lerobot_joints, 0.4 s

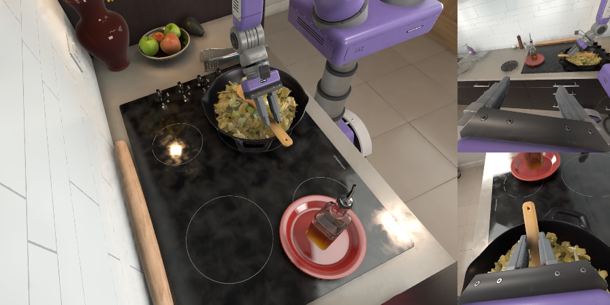R joints 68 25 -12 135 100 43 2, 235 -457 72, 67 0 -74, 1 -100 0, 23. L joints 10 18 -1 117 59 61 28, 434 79 322, 18 -91 -38, -94 -5 -33, 94. Torso joints 365. Camera 656 -731 670, -52 17 -84, 40 91 -7
{"right_j1.pos": 68.4, "right_j2.pos": 24.9, "right_j3.pos": -12.3, "right_j4.pos": 134.9, "right_j5.pos": 100.0, "right_j6.pos": 43.0, "right_j7.pos": 1.6, "right_grip.pos": 25, "left_j1.pos": 10.3, "left_j2.pos": 18.0, "left_j3.pos": -1.3, "left_j4.pos": 116.6, "left_j5.pos": 59.0, "left_j6.pos": 60.6, "left_j7.pos": 28.4, "left_grip.pos": 100, "t1.pos": 364.5}

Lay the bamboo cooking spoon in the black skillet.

{"right_j1.pos": 68.4, "right_j2.pos": 24.9, "right_j3.pos": -12.3, "right_j4.pos": 134.9, "right_j5.pos": 100.0, "right_j6.pos": 43.0, "right_j7.pos": 1.6, "right_grip.pos": 44, "left_j1.pos": 10.3, "left_j2.pos": 18.0, "left_j3.pos": -1.3, "left_j4.pos": 116.6, "left_j5.pos": 59.0, "left_j6.pos": 60.6, "left_j7.pos": 28.4, "left_grip.pos": 100, "t1.pos": 364.5}
